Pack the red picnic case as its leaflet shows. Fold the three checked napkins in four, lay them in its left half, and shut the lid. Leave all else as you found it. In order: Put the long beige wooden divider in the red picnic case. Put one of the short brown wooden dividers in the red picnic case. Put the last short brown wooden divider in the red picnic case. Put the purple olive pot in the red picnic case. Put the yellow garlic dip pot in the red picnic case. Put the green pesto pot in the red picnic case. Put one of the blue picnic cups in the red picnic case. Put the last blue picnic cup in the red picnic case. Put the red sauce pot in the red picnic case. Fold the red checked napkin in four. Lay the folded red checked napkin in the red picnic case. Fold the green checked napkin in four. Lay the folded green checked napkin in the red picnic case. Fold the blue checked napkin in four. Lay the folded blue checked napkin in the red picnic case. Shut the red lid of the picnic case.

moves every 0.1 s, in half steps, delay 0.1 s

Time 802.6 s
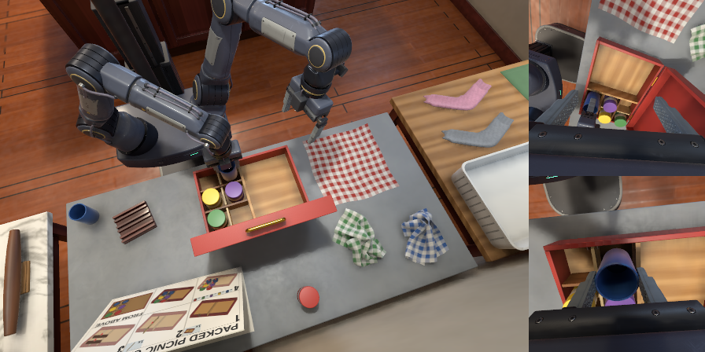C567 R468707344500600500596500529056e400620371 L523655353482598488553500415110e480611417

R497526500
R497520500
R497512500
R497508500
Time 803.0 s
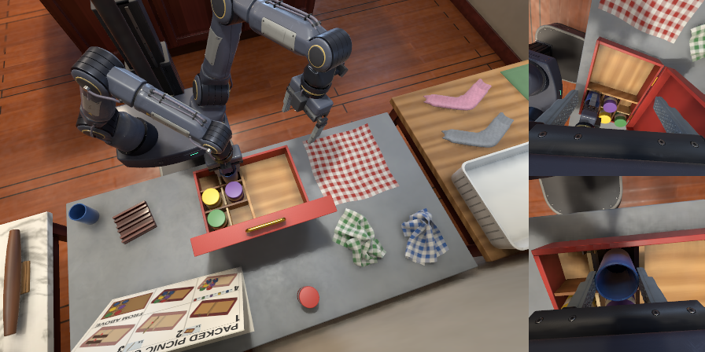C567 R468712344500600500596500529056e401621370 L523655353482598489553500415110e480611417

hold
R499500502
hold
hold
hold
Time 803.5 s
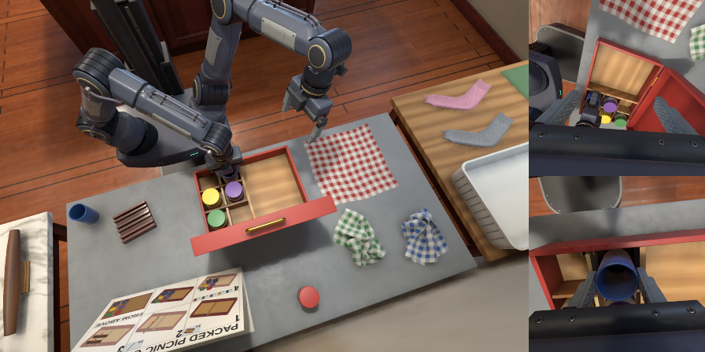C567 R468713344500600500596500529056e402621370 L523655353482598489553500415110e480611417

hold
hold
R496498502
hold
hold
hold
R497500500500500500514
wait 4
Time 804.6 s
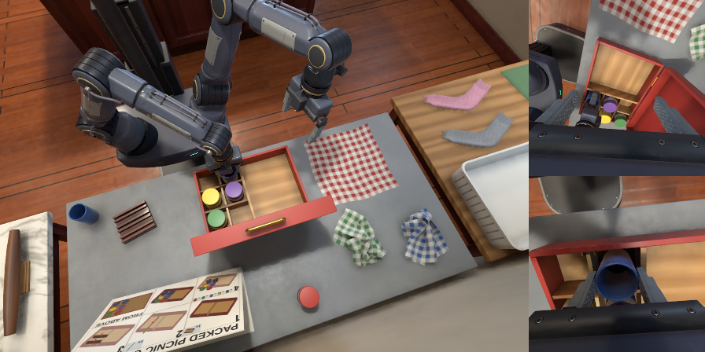C567 R467713343500600500596500529065e401621370 L523655353482598488553500415110e480611417

hold
R499494502
R499488502
R497478500
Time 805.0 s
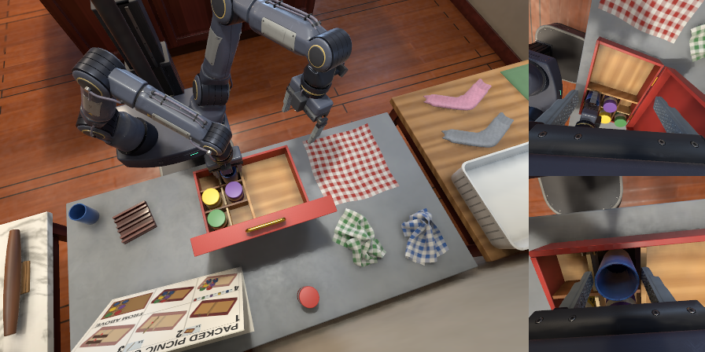C567 R468713344500600500596500529070e401621370 L523655353482598489553500415110e480611417

R497466500
R492456501500500500510e486490512
R481452498500502500500
R465456493500506500500
